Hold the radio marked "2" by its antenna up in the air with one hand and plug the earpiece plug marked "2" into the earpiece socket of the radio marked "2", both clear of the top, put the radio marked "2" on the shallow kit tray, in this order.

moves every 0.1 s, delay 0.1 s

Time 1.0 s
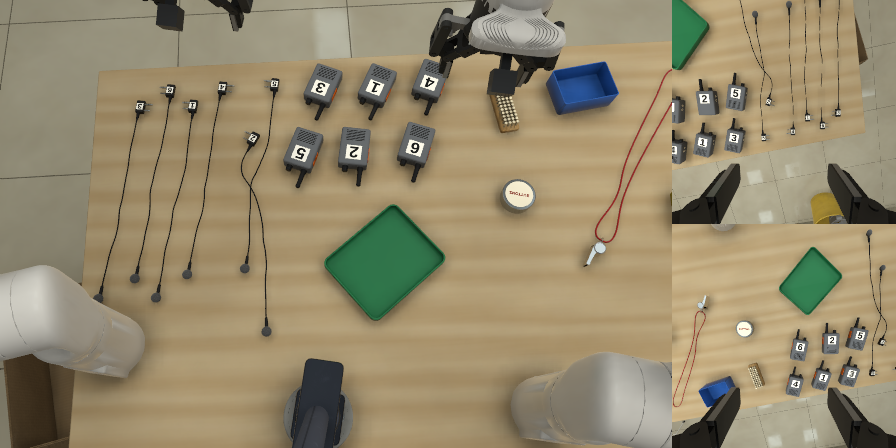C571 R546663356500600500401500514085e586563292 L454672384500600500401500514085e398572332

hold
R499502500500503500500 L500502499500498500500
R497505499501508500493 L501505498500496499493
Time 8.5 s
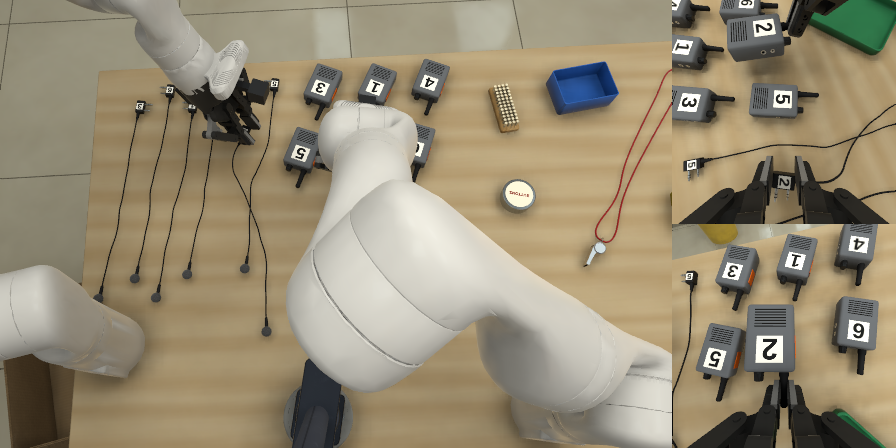C571 R506718349497595531599508486007e507585271 L464717366538592487473498404023e395584348

R471483492493509521500e537476519 L488480495485486483500
R470485491492509521500e537479522 L488481496485485482500
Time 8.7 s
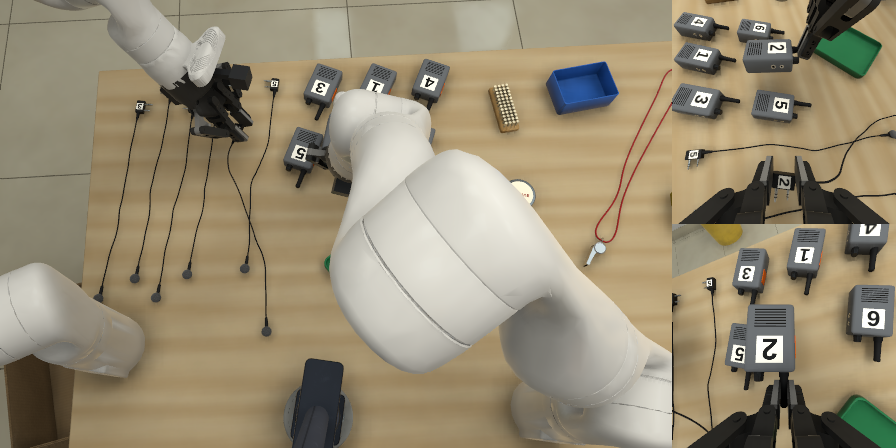C571 R501714347486595528596520479007e514580273 L461712365549585483482491402023e383586346

R471485492493508521500e537482523 L489482497485486482500
R473485492493507520500e531487520 L489483497486487484500
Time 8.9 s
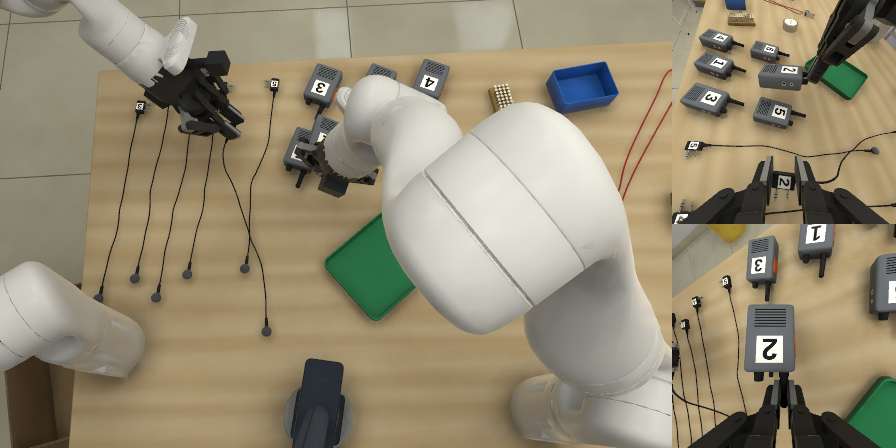C571 R494711345473593523590533471007e521575277 L458708364562576480491482402023e369591343

R476486493494507518500e523492516 L490484498487488485500
R477487494494507517500 L490485497488489486500
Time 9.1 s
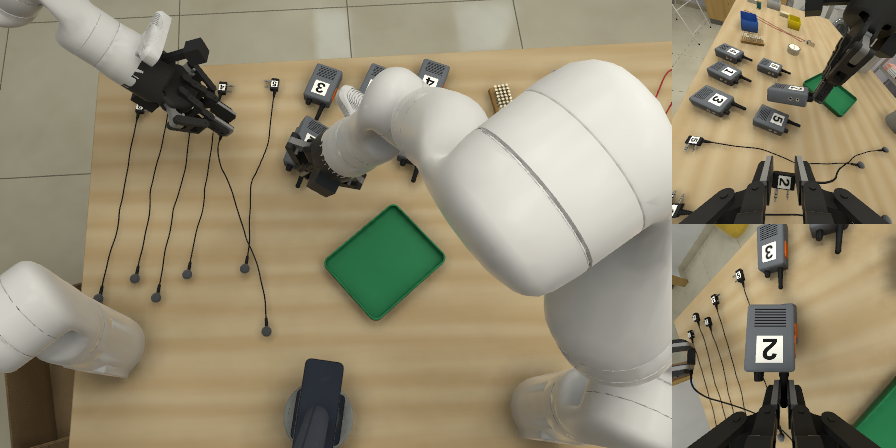C571 R487707343459589520581546463007e530572283 L456703363574564480500471404023e354599339

R476488494494507517500 L490485497488489486500
R476487494494507517500 L490484497488488486500
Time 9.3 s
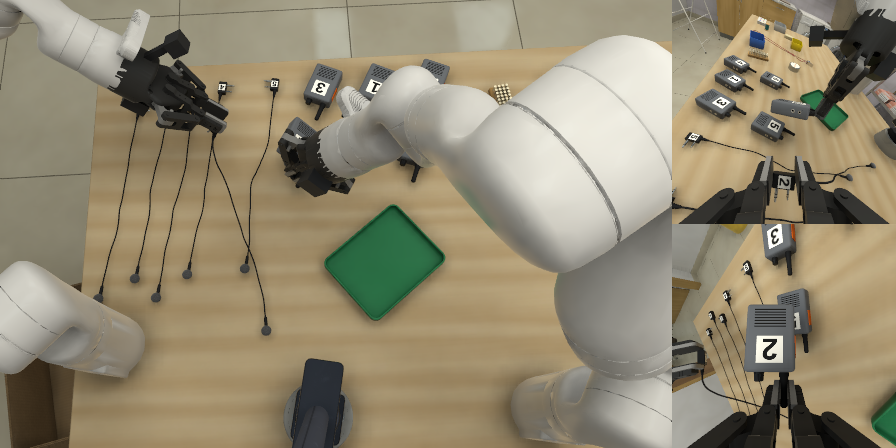C571 R483705342451585519574552458007e531572284 L454701363580558481503465406023e350601338

R476487493494507518500 L489484498487488485500
R474486493494508519500e489507506 L489483498487488485500
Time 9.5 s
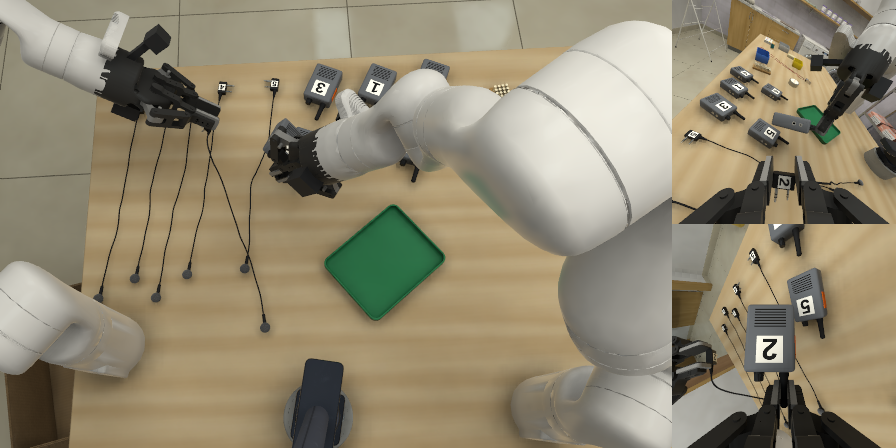C571 R478702341442579518565558451007e533571286 L452697362587547484508456411023e342606334

R473487493493508519500e483511505 L488483497487487484500
R471485492493508521500e483513509 L487481497486486484500
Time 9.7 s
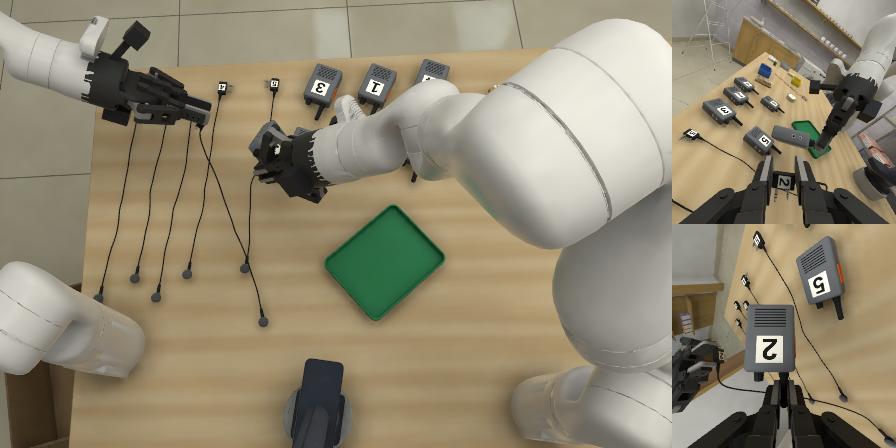C571 R470699339430569518550565443007e529574288 L448692361594533490511444418023e332615326

R470484493492509522500 L486480497485485483500
R469484492492509522500 L486480497485485483500
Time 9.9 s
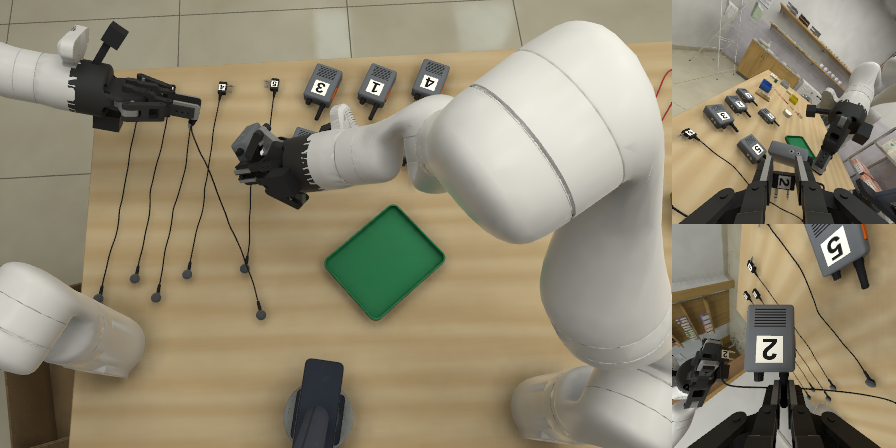C571 R466696337423561518539568437007e528575289 L446689361597523495512436424023e328619323

R470484493493509522500 L487481497485485483500
R471484492493510523500 L488482497486486483500
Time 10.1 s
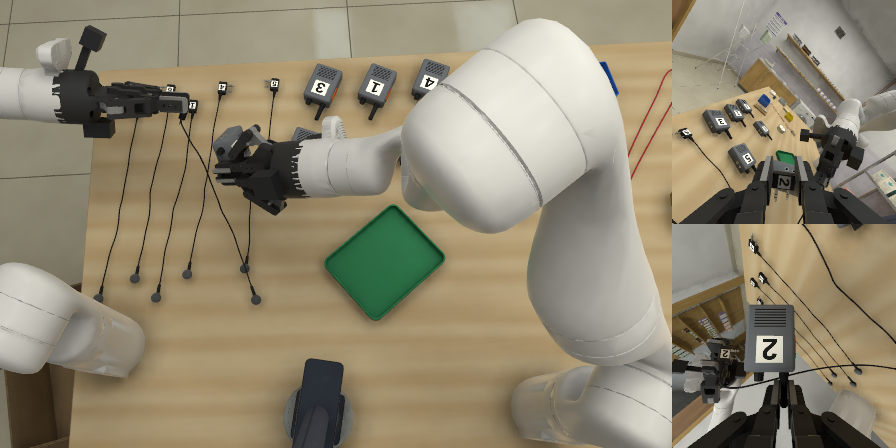C571 R457691335414546522519569430007e522580293 L442684360599508507511424436023e319628311

R470484492493510523500 L489484496488488484500
R474487493493507520500 L494491495491492488500
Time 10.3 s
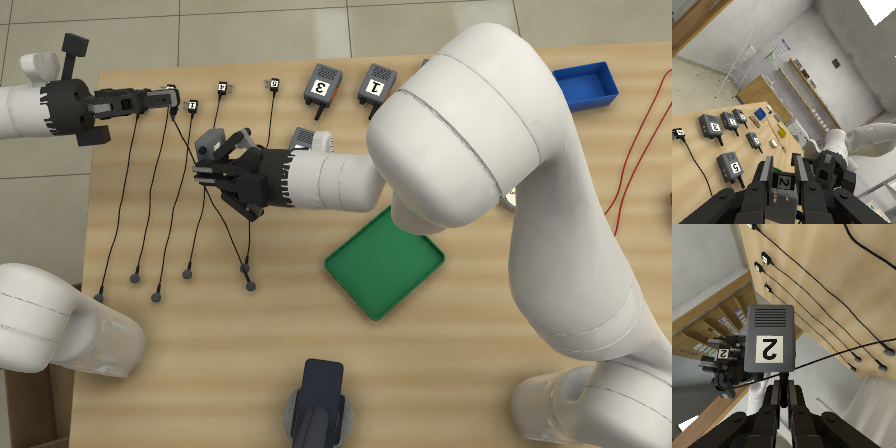C571 R452688334410536525506567426007e519582294 L440681359599499515508419442023e317632307

R480490494494505516500 L501497493494496492500
R488495496497503510500 L506502492
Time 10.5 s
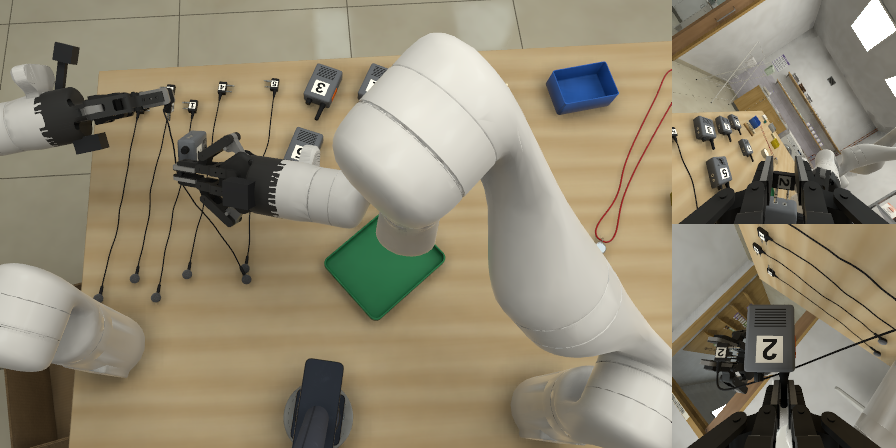C571 R447686333407525528493563423007e514588296 L440679358598492520504415448023e314638301

R494498497499501505500 L508505492
L506505494
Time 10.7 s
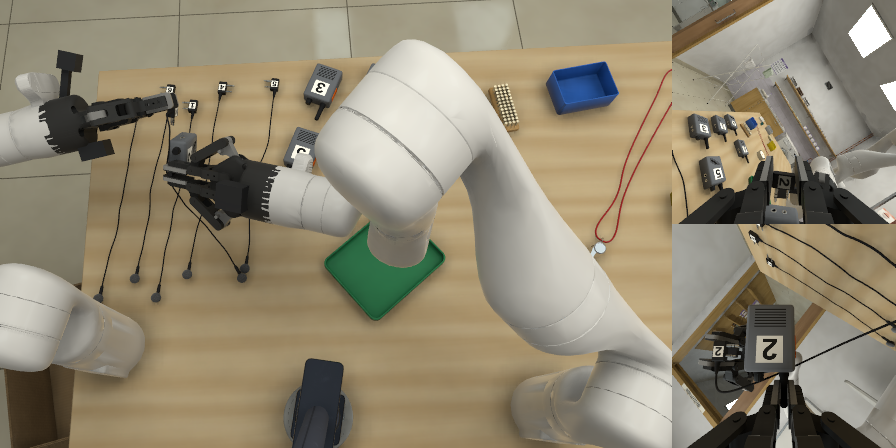C571 R445685332407520530488561422007e511591297 L441680356597490521503414449023e313642300

L505503495
hold
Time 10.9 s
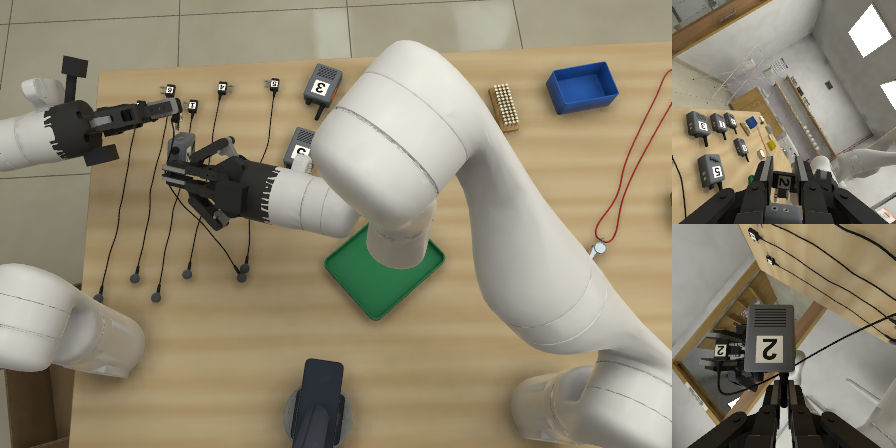C571 R445684332406519530488561422007e510592298 L442681355597491521503414449023e312644300

L501501499500500500500
hold
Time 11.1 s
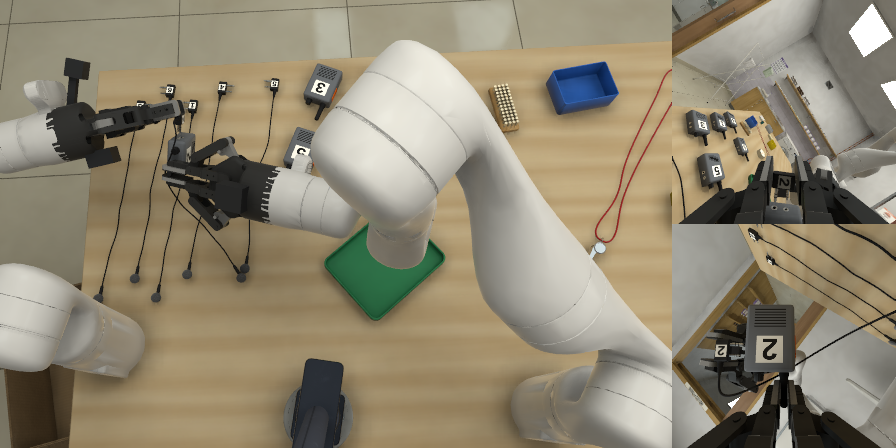C571 R445684332406519529488561422007e510592298 L443681355597491521503414449023e312644300

hold
hold
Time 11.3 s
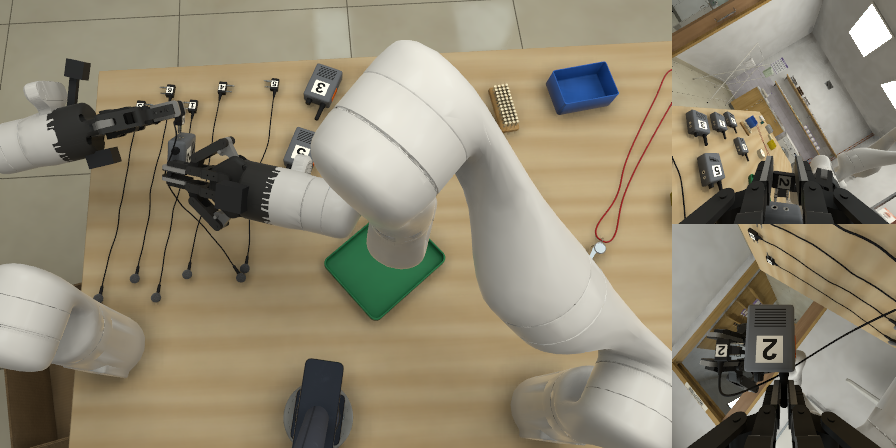C571 R445685332406519529488561422007e510592298 L443681355597491521503414449023e312645300

hold
hold
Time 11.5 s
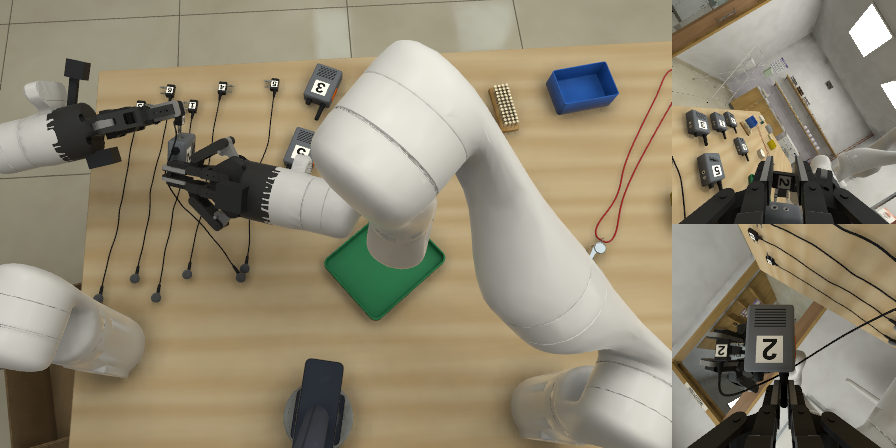C571 R445685332406519529488561422007e510592298 L443681355597491521503414449023e312645300

hold
hold
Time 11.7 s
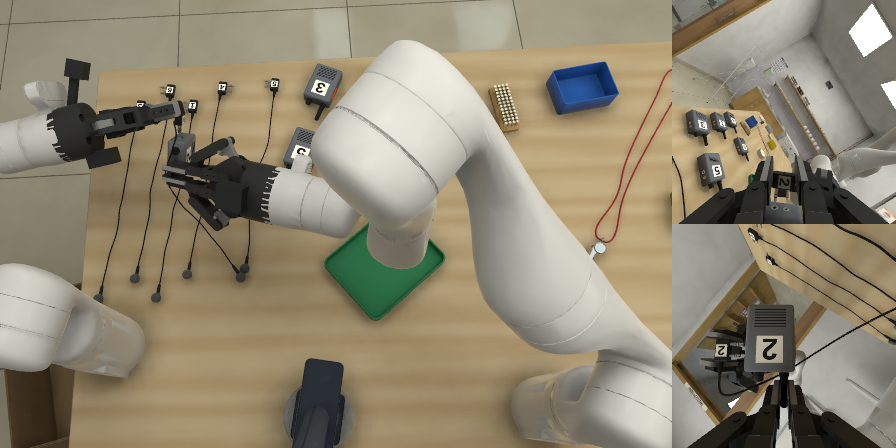C571 R445685332406519529488561422007e510592298 L443681355597491521503414449023e312645300

hold
hold
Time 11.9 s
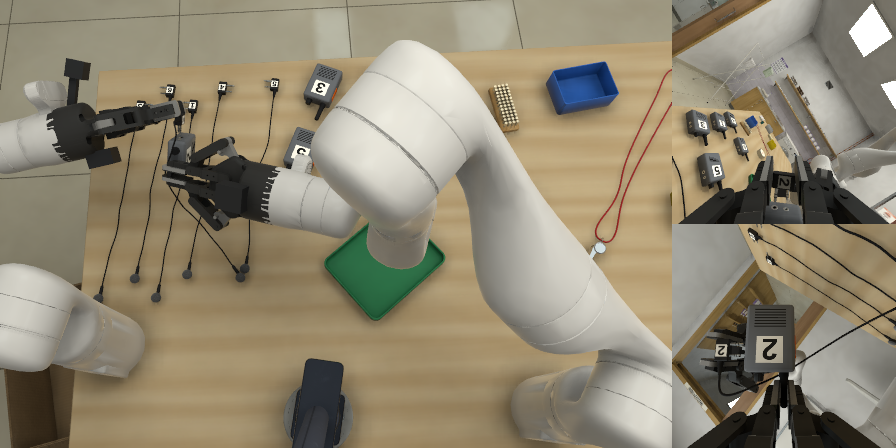C571 R445684332406519529488561422007e510592298 L443681355597491521503414449023e312644300

hold
hold
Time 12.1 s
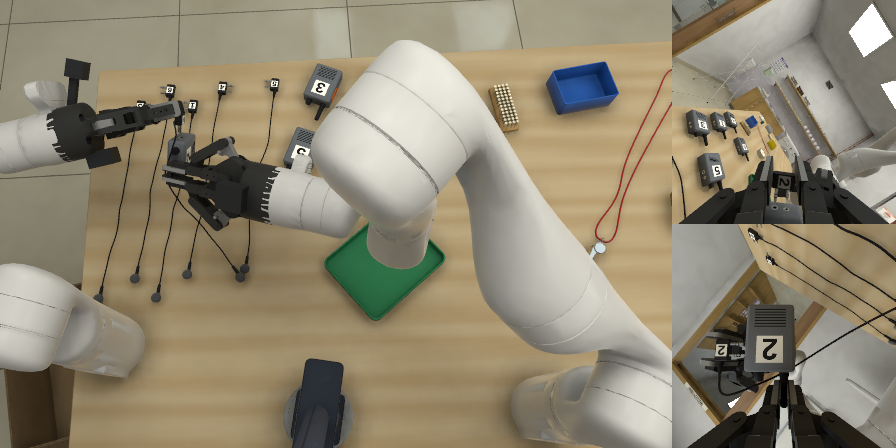C571 R445684332406519529488561422007e510592298 L443681355597491521503414449023e312644300

hold
hold
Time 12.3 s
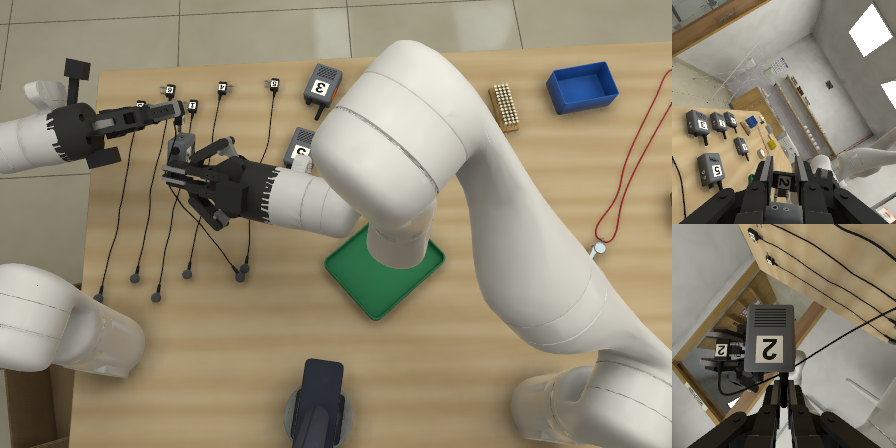C571 R445684332406519529488561422007e510592298 L443681355597491521503414449023e312644300

hold
hold
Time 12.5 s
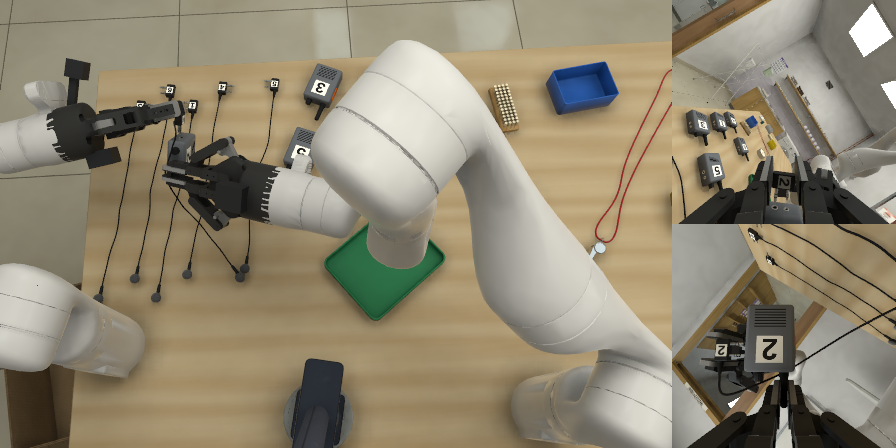C571 R445684332406519529488561422007e510592298 L443681355597491521503414449023e312644300

hold
hold
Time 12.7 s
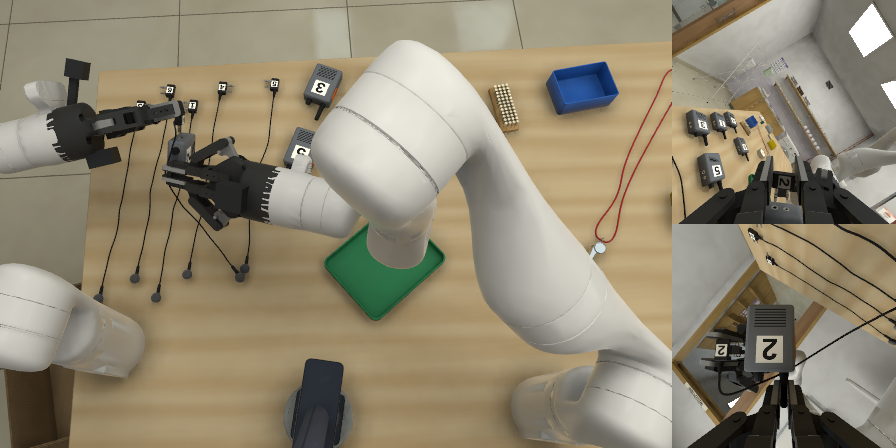C571 R445684332406519529488561422007e510592298 L443681355597491521503414449023e312644300

hold
hold
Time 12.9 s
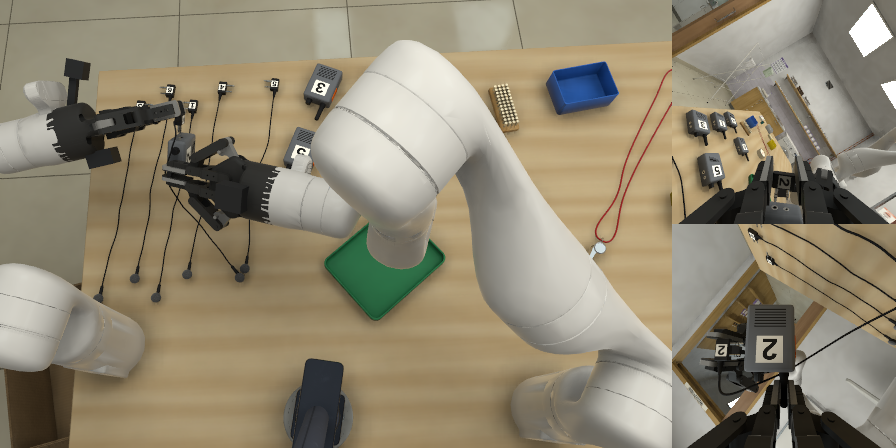C571 R445684332406519529488561422007e510592298 L443681355597491521503414449023e312644300

hold
hold
